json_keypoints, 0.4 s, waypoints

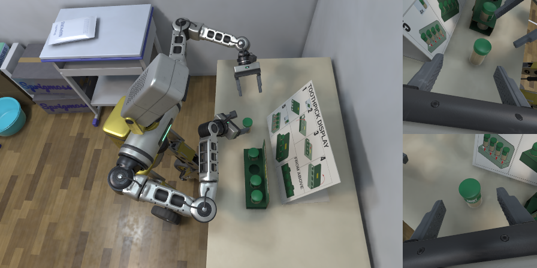R 327 210 130, 36 67 -64, 88 -47 0, 79. L 323 364 154, 43 -70 -58, -85 -52 0, 78. Base. Camera 516 -357 1172, -27 39 -88, 91 39 -11
{"right": {"points": [283.4, 128.8, 206.9, 283.4, 233.1, 129.7, 370.6, 186.4, 129.9]}, "left": {"points": [271.5, 447.9, 223.2, 281.0, 338.9, 153.7, 364.6, 390.1, 154.0]}, "base": [0.0, 0.0, 0.000]}

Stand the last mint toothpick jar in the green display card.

{"right": {"points": [283.0, 130.5, 207.7, 281.8, 234.7, 130.3, 369.5, 188.9, 130.5]}, "left": {"points": [266.3, 466.3, 234.4, 279.4, 357.0, 165.0, 363.1, 413.4, 165.3]}, "base": [0.1, 0.0, 0.000]}
